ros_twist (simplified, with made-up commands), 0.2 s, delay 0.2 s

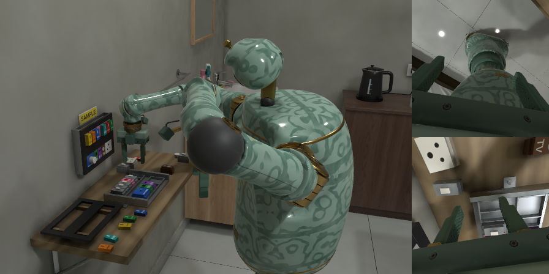R 448 -472 922, 0 1 -100, -95 31 0, 58. L 278 122 1112, 0 0 -100, 0 -100 0, 110. Base. Camera 409 1042 1567, -14 -93 -35, -99 15 2

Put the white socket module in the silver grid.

right_twist: {linear: {x: 0.039, y: -0.142, z: -0.021}, angular: {x: -0.02, y: -0.01, z: 0.00}}
right_gripper: {position: 0.058}
left_twist: {linear: {x: 0.000, y: 0.000, z: 0.000}, angular: {x: 0.00, y: 0.00, z: 0.00}}
left_gripper: {position: 0.110}
cmd_vel: {linear: {x: 0.000, y: 0.000}, angular: {z: 0.00}}
